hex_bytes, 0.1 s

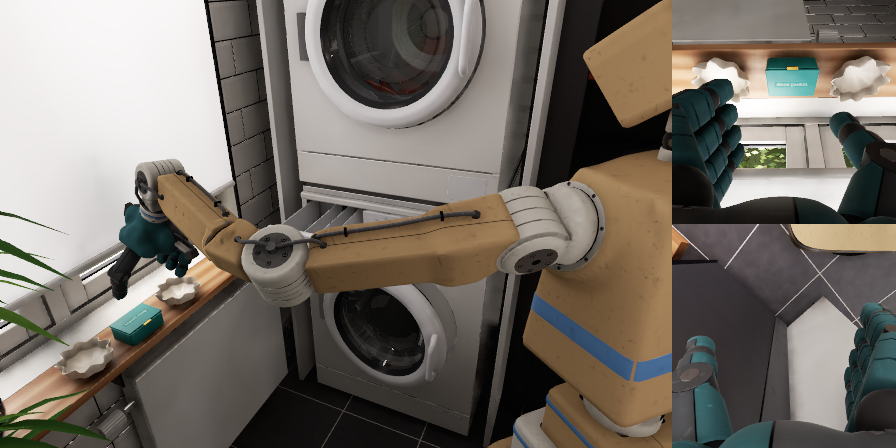R 633 869 1034, 0 100 0, -95 0 -31, 156, tips 0 -96 181, 43 93 184, 14 93 184, -14 93 184, -43 93 184. L -447 539 855, -40 89 20, -45 0 -89, 106, tips 0 68 181, 43 -64 184, 14 -64 184, -14 -64 184, -43 -64 184. Camera 1424, -2 46 89, 100 5 0

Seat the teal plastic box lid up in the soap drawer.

7FE80184880080080000080080080080080080080080080080080080080080080081A800835800800800507800800800800800800800800800800800800800800800
